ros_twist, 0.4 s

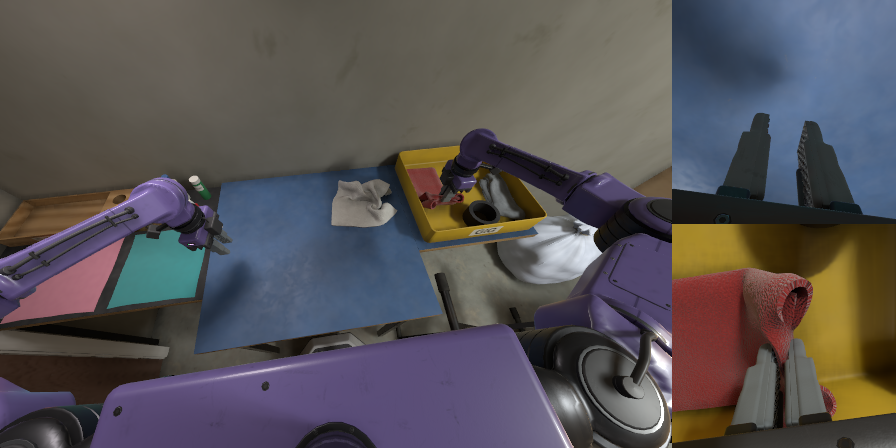R 537 -435 89, 1 -1 -100, -100 0 -1, 10. L 436 255 120, -1 -17 -98, 100 -8 1, 25. Base. Head -8 58. Camera 118 -10 673, 53 -7 -85, -14 -99 0

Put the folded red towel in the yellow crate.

right_twist: {linear: {x: -0.097, y: 0.000, z: -0.090}, angular: {x: 0.01, y: 0.03, z: 0.00}}
right_gripper: {position: 0.008}
left_twist: {linear: {x: 0.000, y: 0.000, z: 0.000}, angular: {x: 0.00, y: 0.00, z: 0.00}}
left_gripper: {position: 0.025}
cmd_vel: {linear: {x: 0.000, y: 0.000}, angular: {z: 0.000}}
head: {pan: 0.00, tilt: 0.00}
